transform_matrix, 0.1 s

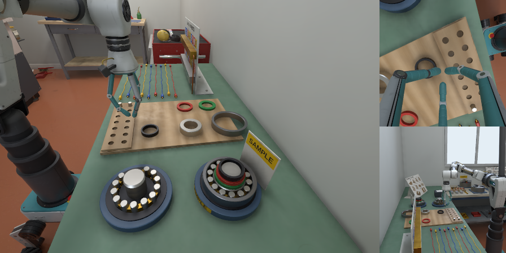R 494 -69 945, 0 -1 -100, -70 72 0, 20, tips 0 -11 199, 10 6 199, -23 14 199. Base. Camera 657 -576 1270, 5 80 -60, 100 -4 3
matrix: -0.718 -0.696 0.001 0.494 -0.696 0.718 -0.006 -0.069 0.003 -0.005 -1.000 0.945; gripper: 0.020; thumb: 0.000 -0.011 0.199; index: 0.010 0.006 0.199; middle: -0.023 0.014 0.199
base: 0.000 0.000 0.000

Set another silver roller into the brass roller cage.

matrix: -0.690 -0.724 0.002 0.469 -0.724 0.690 0.004 0.001 -0.004 0.001 -1.000 0.946
